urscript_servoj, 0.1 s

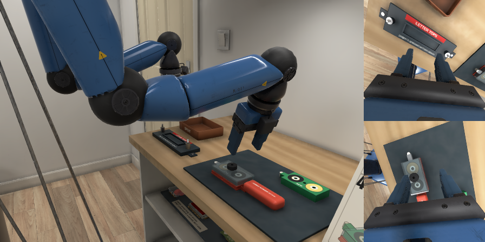R joints 0 13 89 24 -102 94, 511 -127 93, -2 39 -92, 100 2 -2, 64. L joints -9 0 111 -2 -111 -145, 428 165 111, 2 3 -100, 45 -89 -1, 48. Torso joints 810. Base. Camera 123 -668 364, 36 88 -30, 92 -38 -2
servoj([-0.0034, 0.2274, 1.5490, 0.4132, -1.7825, 1.6454]) # right
rq_move(81) # right
servoj([-0.1621, 0.0050, 1.9424, -0.0315, -1.9302, -2.5232]) # left
rq_move(124) # left
set_torso([0.810])
set_base([0.000, 0.000, 0.0000])

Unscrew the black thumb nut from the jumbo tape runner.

servoj([0.1010, 0.2325, 1.5094, 0.4908, -1.8117, 1.5317]) # right
servoj([-0.3072, 0.0694, 1.8536, -0.0145, -1.9049, -2.5277]) # left
set_base([0.000, 0.000, -0.0001])
